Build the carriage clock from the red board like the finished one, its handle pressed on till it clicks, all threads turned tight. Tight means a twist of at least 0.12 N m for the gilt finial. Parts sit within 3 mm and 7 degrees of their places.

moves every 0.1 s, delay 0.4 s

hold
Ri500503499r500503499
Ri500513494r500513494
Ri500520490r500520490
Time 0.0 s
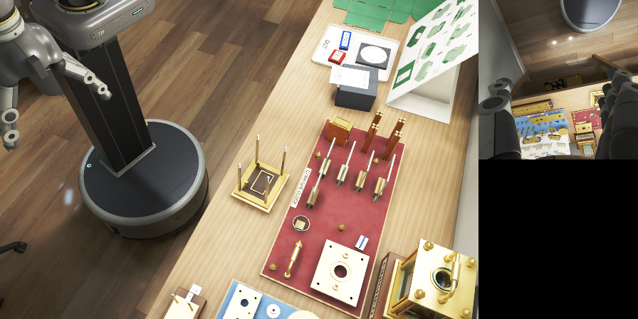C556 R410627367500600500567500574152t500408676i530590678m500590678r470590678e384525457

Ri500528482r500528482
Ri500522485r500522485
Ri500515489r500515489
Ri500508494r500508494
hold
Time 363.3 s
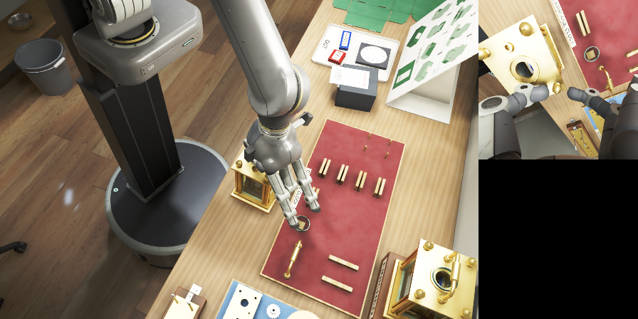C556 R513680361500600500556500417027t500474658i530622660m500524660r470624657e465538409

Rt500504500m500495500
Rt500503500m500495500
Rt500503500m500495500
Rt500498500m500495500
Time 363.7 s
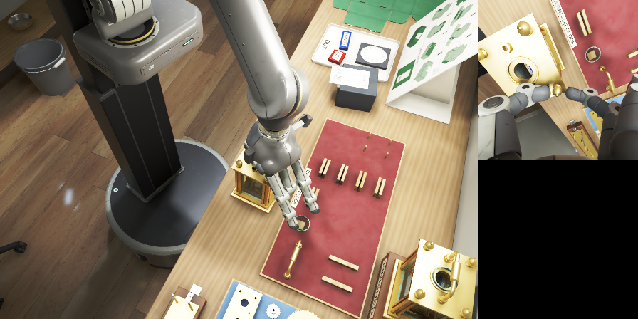C556 R513680361500600500556500417019t500477658i530621660m500520660r470624657e465539408

Rm500498500
Rt500508495i500502498m500487492r500498501
Rt500518489i500499501m500474481r500495504
Rt500525484i500495504m500466472r500493506
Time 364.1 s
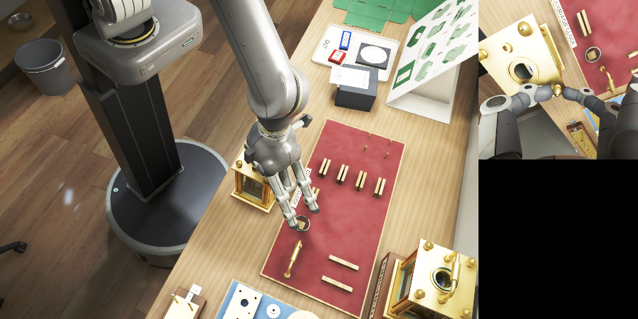C556 R513680361500600500556500417013t500479658i530621660m500515660r470624657e465539409

Rt500522486i500493506m500468475r500492506
R499500500500501500500t500523486i500492506m500466474r500492506
R500500500500508500500i500493505r500492506
R500501500500516500500i500495503m500465473r500492505
R500501500500522500500r500492505
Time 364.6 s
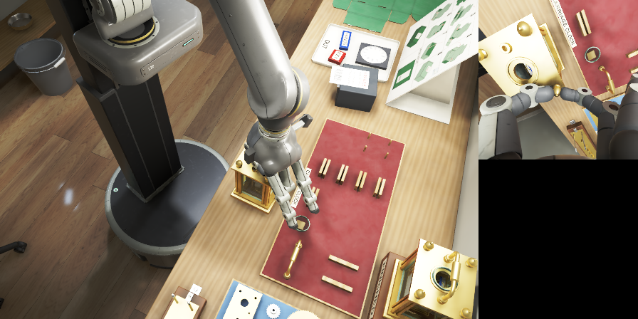C556 R513680361500600500556500417008t500481656i530619662m500513658r470620661e465539408

R500501500500526500500i500501499r500492505
R499501500500529500500t500522485m500465472r500492505
R499501500500532501500r500492505
R499501500501533501500
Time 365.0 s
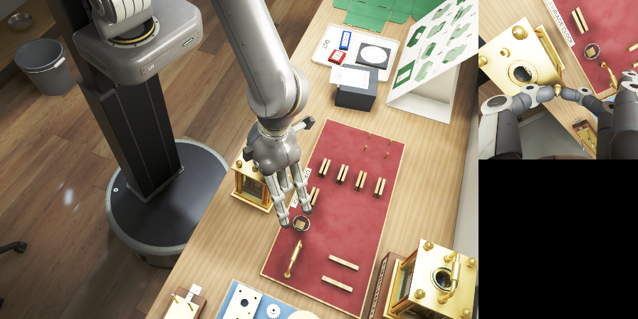C556 R513680361500600500545500411008t500482657i530607671m500513659r470611668e466538409

R499501500500533500500
R499501500500533500500
R499501500500532500500
R499501500500530500500
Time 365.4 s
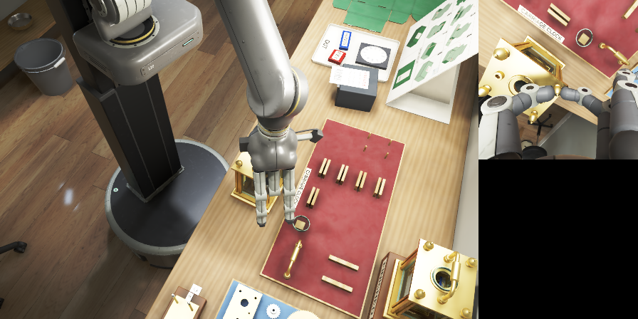C556 R512680361500600500497500400007t500483657i530603673m500513659r470600674e470539413

R499501501500528500500
R500501501500525500500
R500501501500520500500
R500501501500511500500
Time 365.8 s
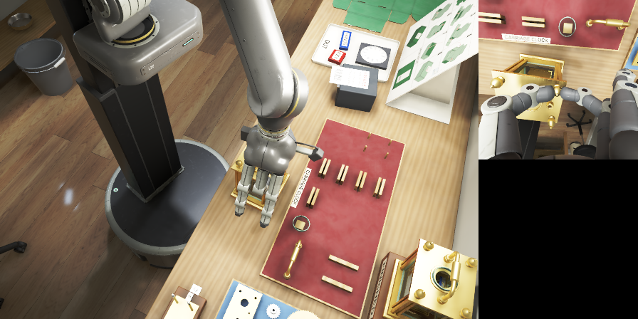C556 R512680361500600500450500413007t500482657i530603673m500513659r470598676e473539416

hold
hold
Rt500517489i500504498m500472480r500500499
Rt500506497i500501499m500489495r500500499
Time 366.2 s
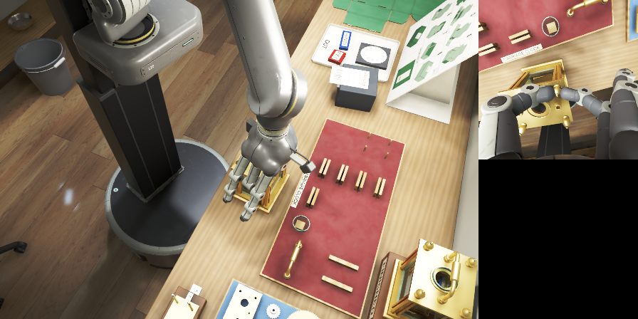C556 R512680361500600500425500434007t500483657i530603673m500513660r470598676e475539418

Rt500499500i500501500m500500501r500501500
Rt500498500i500499501m500502500r500501500
Rt500496500i500496503m500503500
Rt500495500m500504500
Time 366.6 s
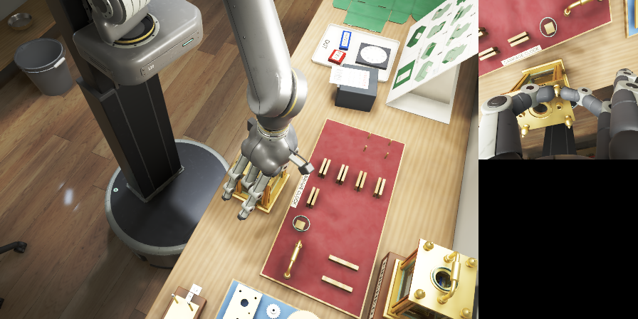C556 R512680361500600500424500435008t500482657i530605673m500513660r470597675e475539418

R500501500t500490501i500510493m500510500r500513493
R500500499500500500500t500494501i500510493m500511500r500516490
Ri500518487m500507500r500514491
Ri500513491m500502500r500514489
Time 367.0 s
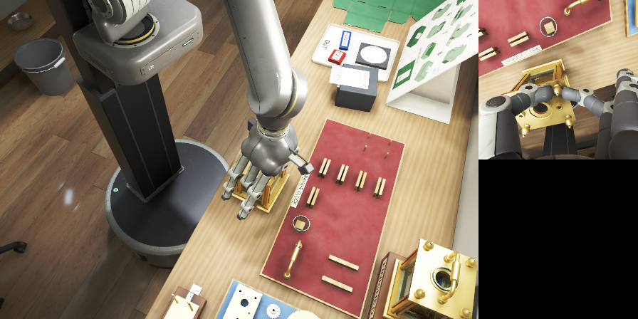C556 R512680361500600500424500435014t500479657i530601674m500517660r470598675e475539418

Rm500499500r500515488
Ri500514489r500512490
R500498500i500509492m500499500r500505496
R500490500r500502498
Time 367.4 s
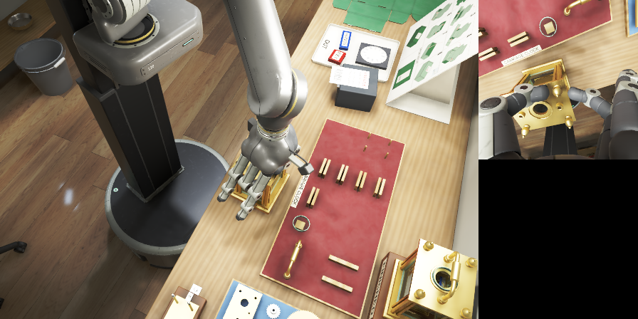C556 R512680361500600500424500435029t500473658i530611668m500526660r470612667e475539418

R499482501
R498481502500497500500t500501500r500501499
R496485502500493500500r500503497
R493490504500484501500
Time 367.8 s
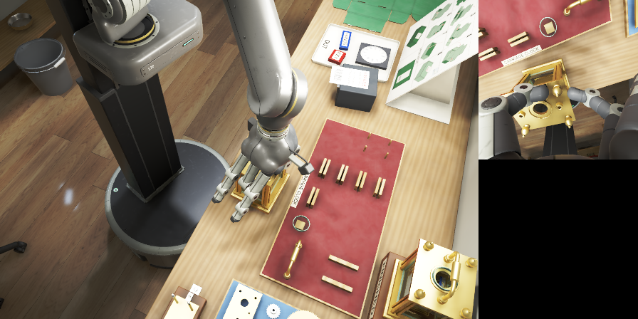C556 R512679361500600500424500435028t500473658i530623659m500525660r470624658e475539418

R489494506500475501500
R487495507501470500500
R487496508501466500500
R487497508500465500500
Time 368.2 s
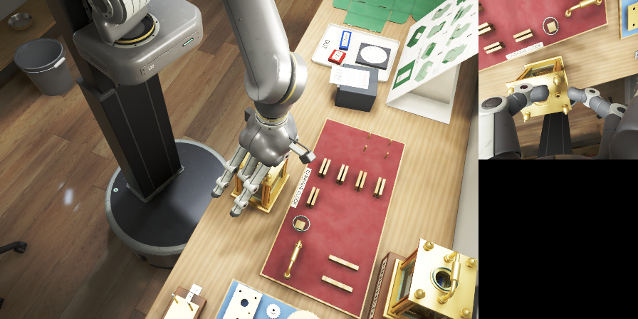C556 R511672361500600500430500429027t500474658i530624657m500524660r470622659e470536421

R487498508500465500500
R486499508500464500500
R486500507500465500500
R487501507500470500500
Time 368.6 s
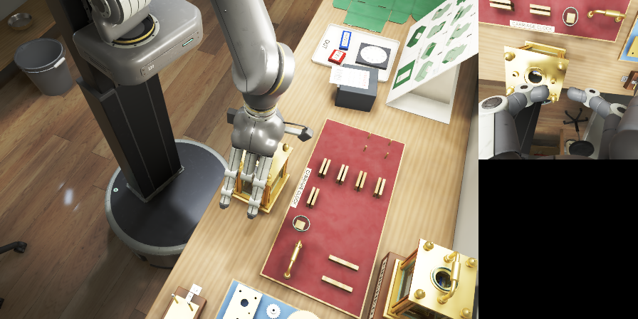C556 R505670365500600500478500403027t500474658i530624657m500524660r470622659e462532422

R489502507501476501500
R491505505500484501500
R494509503500492500500
R497506502
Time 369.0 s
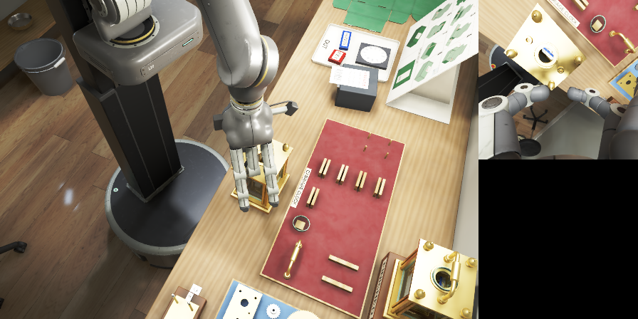C556 R499670368501600500525500403027t500474658i530624657m500524660r470622659e457530422

R499502501
hold
hold
R500504499
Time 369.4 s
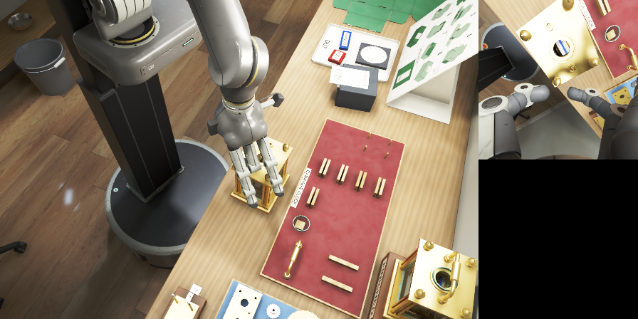C556 R496672370500600500544500410027t500474658i530624657m500524660r470622659e455529422

R501508498
R501511499
R500513500
R499513500
R500510500
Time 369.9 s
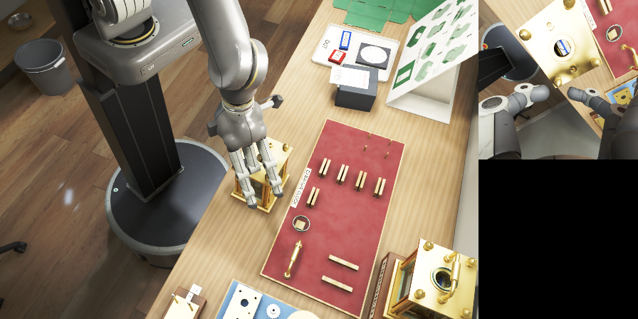C556 R496674370500600500544500410027t500474658i530624657m500524660r470622659e456530421

R500506500
R500503500t500504500m500496500r500503497
Rt500505500m500495500
Rm500495500
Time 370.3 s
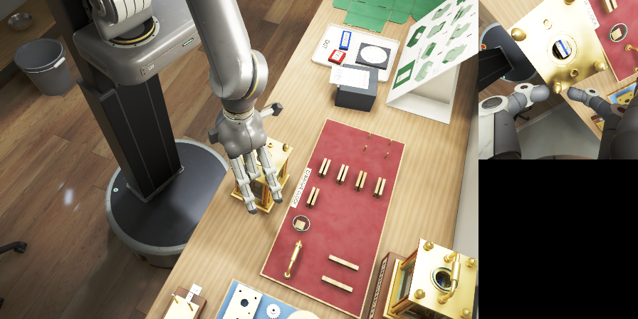C556 R496680370500600500544500410027t500474658i530624657m500524660r470622659e459532417

Rt500504500m500495500r500503497
Rt500503500m500495500
Rt500503500m500495500
Rt500498499m500495500
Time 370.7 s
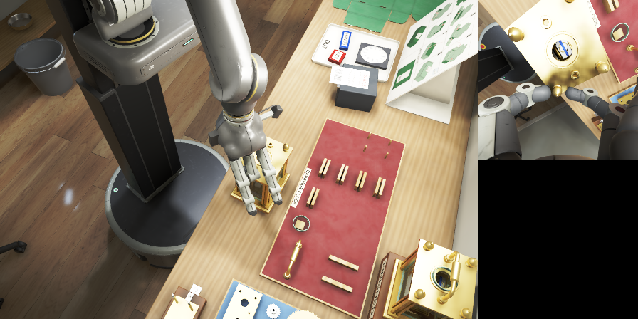C556 R496680370500600500544500410021t500477658i530624657m500521660r470622660e459532417

Rm500499500
Rt500508495i500497503m500487492r500502498
Rt500518490i500493506m500474482r500499501
Rt500524485i500493506m500466473r500495504
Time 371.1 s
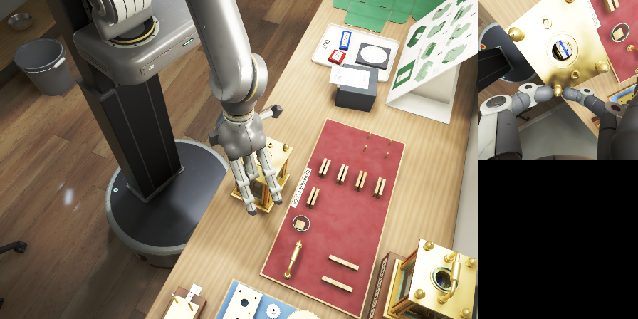C556 R496680370500600500544500410013t500478658i530624657m500515660r470621660e459532417

Rt500522486i500492506m500468475r500493506
R500500500500501500500t500523486i500492506m500466474r500492506
R500500500500508500500i500492506r500493505
R500500500500516500500i500492505r500495503
R500501500500522500500i500492505m500465473
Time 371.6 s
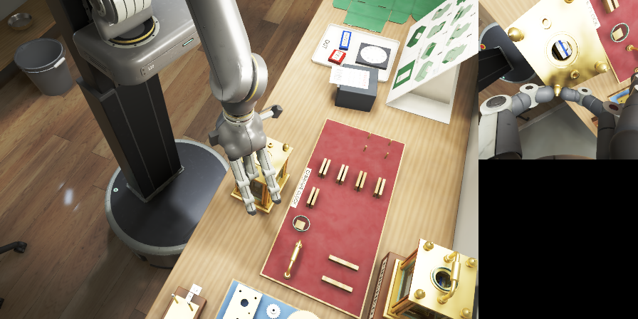C556 R496680370500600500544500410008t500482657i530617663m500513658r470616664e459532417

R500501500500526500500t500522485i500492505r500501499
R500501500500529500500i500492505
R500501500501531500500i500493504
R500501500501533500500
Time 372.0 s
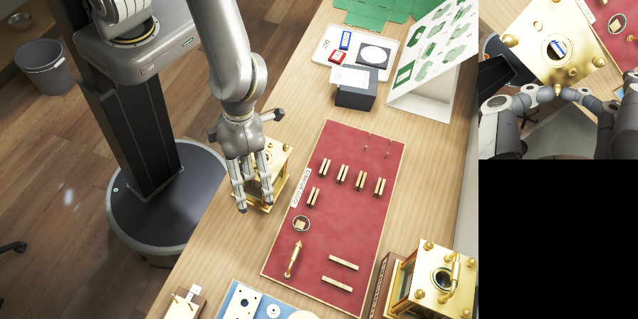C556 R496680370500600500524500403008t500482657i530608670m500513659r470605672e460532418

R500501500500534501500
R500501500500533501500
R500501500500532500500i500498501m500465472
R500501500500531500500
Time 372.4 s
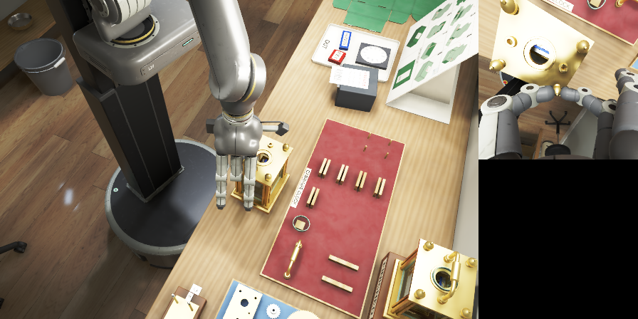C556 R496680370501600500477500403008t500482657i530600675m500513659r470603673e463532420

R500501500500529500500
R500501500500525500500
R500502501500520500500
R499502501501512500500
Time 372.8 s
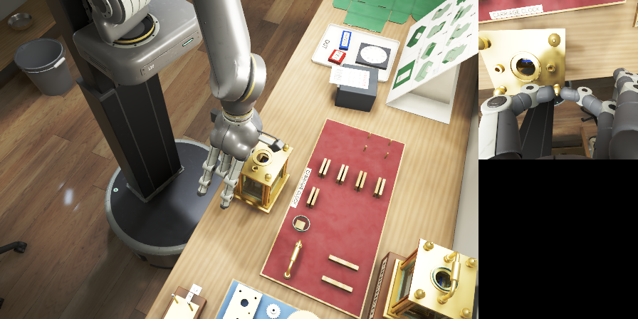C556 R495680370500600500439500421008t500482657i530598675m500513660r470603673e465533422

hold
R500502501
hold
Rt500518489m500472480r500504498
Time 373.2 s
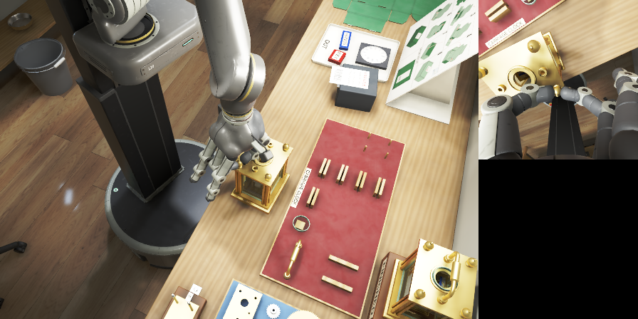C556 R495680370500600500416500446008t500482657i530598676m500513660r470603673e467533425

Rt500506497m500489495r500501499
Rt500499500m500500501r500501500
Rt500498500m500502500r500499501
R500502501t500496500m500504500r500496503
Rt500495500m500504500
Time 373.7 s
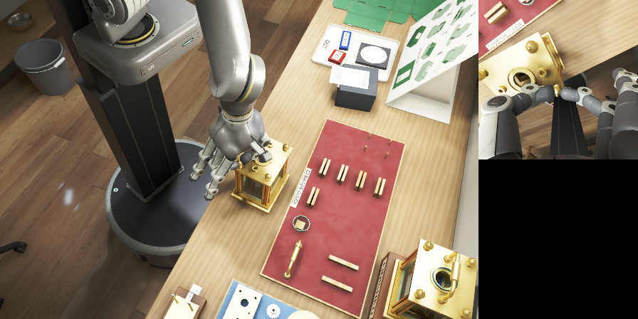C556 R495680370500600500416500446008t500482658i530598676m500513660r470604673e467533424

Rt500490501i500513492m500510500r500510493
Rt500494500i500520488m500509500r500510493
Ri500520487m500506500r500518487
Ri500514490r500513491
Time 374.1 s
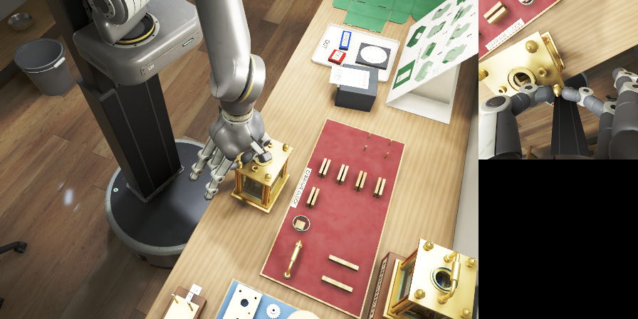C556 R495680370500600500415500447013t500480657i530598676m500516660r470603674e468533424

Rt500501500
Ri500505496r500514489
R500498500t500501501i500505496r500509492
R500490500i500504496
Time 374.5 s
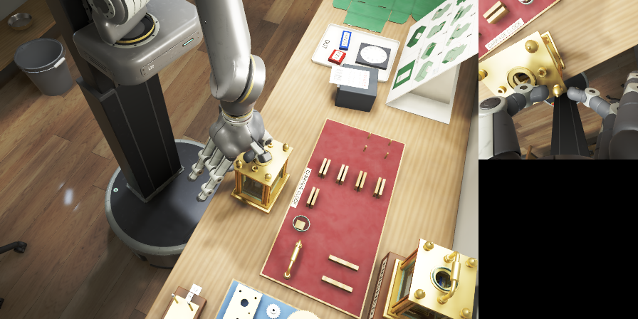C556 R495680370500600501415500447028t500473657i530617664m500525660r470611668e468533424

R500482500
R501482501500496500500i500503497
R505486502500491500500i500505496
R509491503500483501500
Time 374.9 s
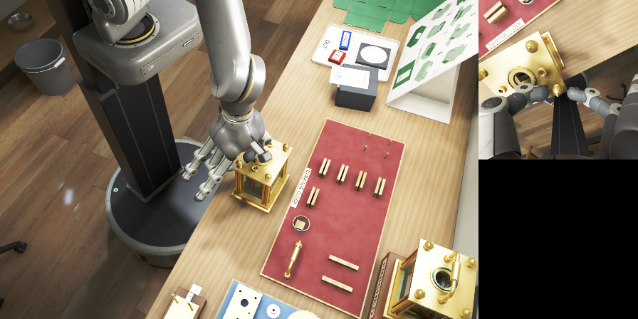C556 R496679370500600500415501447027t500474658i530622660m500525660r470623658e466533425

R510495504500474501500i500503497
R509497504500467500500
R509498504500463499500
R508498503500463500500
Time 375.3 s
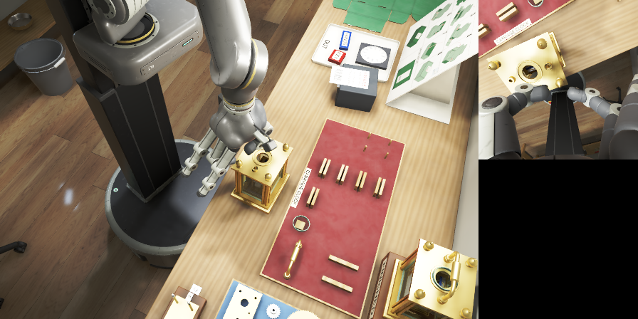C556 R497672371500600500421500439027t500474658i530623658m500525660r470624657e463530428

R508498503500463500500
R508499503500463500500
R507499503500463500500
R507499503501463500500
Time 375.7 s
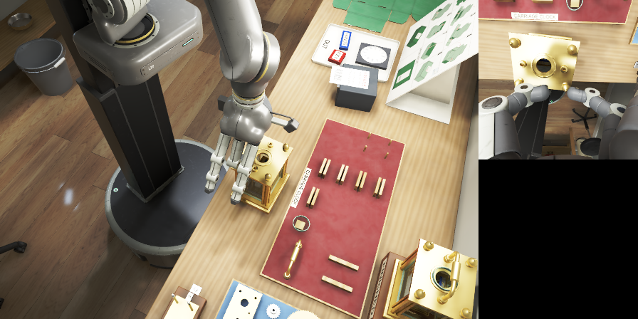C556 R501671373500600500469500405027t500474658i530625657m500525660r470624657e461530427

R507499503501463500500
R507499503500463500500
R508499504500463500500
R508499504500462500500
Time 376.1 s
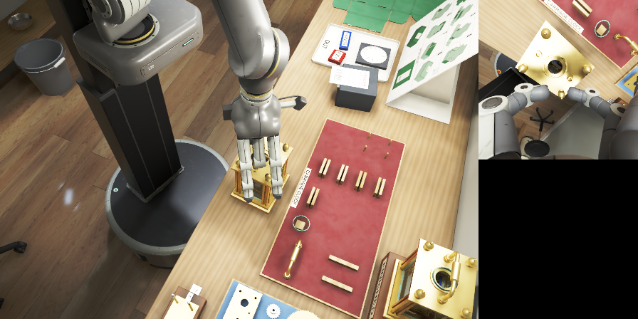C556 R505670374500600500519500402027t500474658i530625657m500525660r470624657e460530426

R507500503500463499500
R507500503500463499500
R507499503500463500500
R508499503500463500500
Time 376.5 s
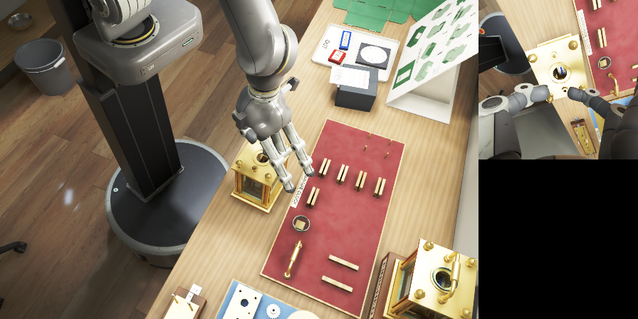C556 R509670376500600500575500434027t500474658i530625657m500525660r470624657e459530424

R508500503500463500500
R507500502500463500500
R507499503500463500500
R508499503500463500500
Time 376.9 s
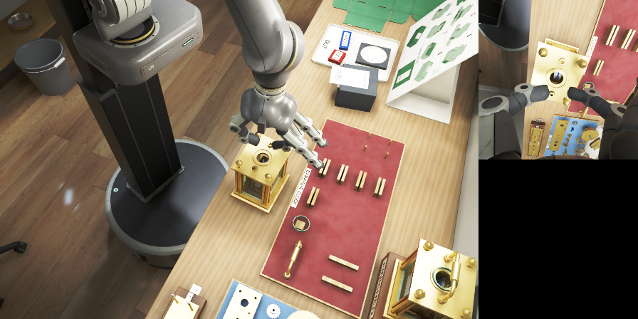C556 R512670377500600500599500486027t500474658i530625657m500525660r470624657e458530422

R508500503500463500500
R507500503500463500500
R507500503500463500500
R508500504500463500500
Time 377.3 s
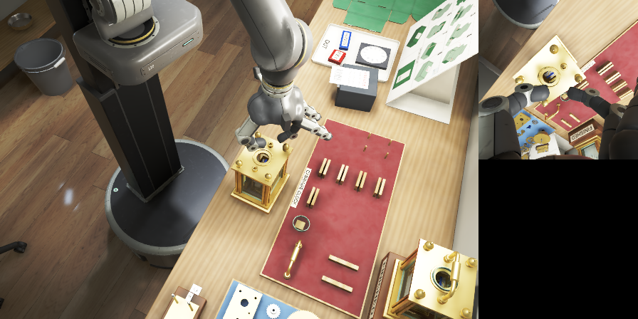C556 R515670378500600500590500543027t500474658i530625657m500525660r470624657e458531419

R510501504500463500500
R511502504500467500500
R511503504500473500500
R509505504500483500500
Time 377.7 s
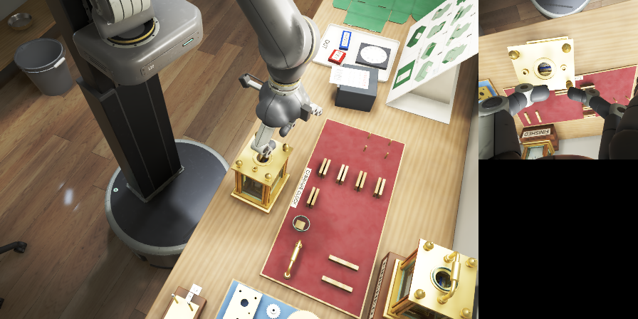C556 R518670380500600500558500582027t500474658i530625657m500525660r470624657e457532417

R506507503500492500500
R503506502
hold
R500500500500500499500
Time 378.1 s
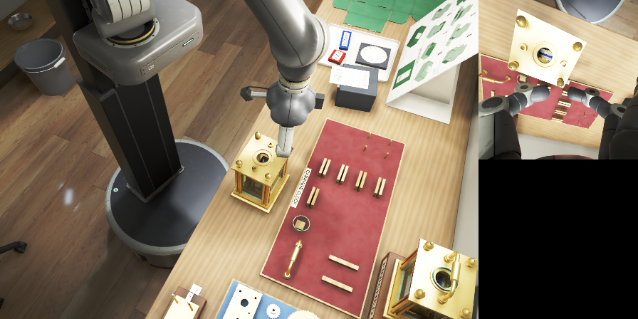C556 R523671382500600500513500599027t500474658i530625657m500525660r470624657e459534413

hold
hold
R500503501
R500507501
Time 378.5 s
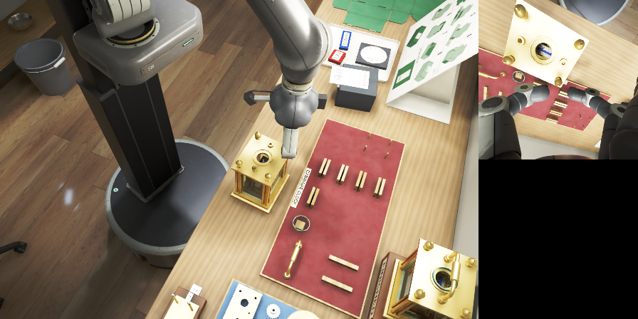C556 R524673382500600500510500599027t500474658i530625657m500525660r470624657e460535412

R500512501
R500514500
R500513500
R500510500
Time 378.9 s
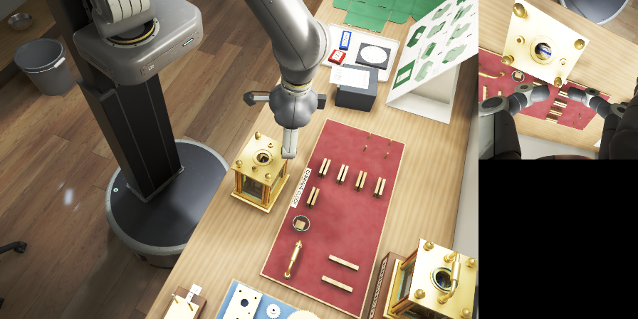C556 R524674382500600500510500599027t500474658i530625657m500525660r470624657e460535411

R500506500
Rt500504500m500496500
Rt500505500m500495500
Rm500495500
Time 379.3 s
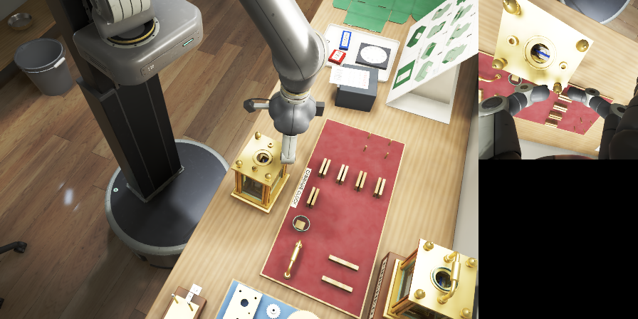C556 R524680382500600500510500599027t500474658i530625657m500525660r470624657e463537409

Rt500504500m500495500
Rt500503500m500495500
Rt500503500m500495500
Rt500499499m500495500
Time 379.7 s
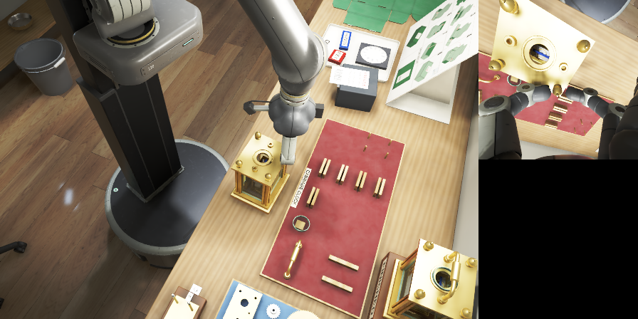C556 R524680382500600500510500599019t500478658i530625657m500520660r470624657e463538409

Rm500498500
Rt500508495i500497503m500486492r500497503
Rt500518489i500493506m500474481r500493506
Rt500524485m500466472r500493506
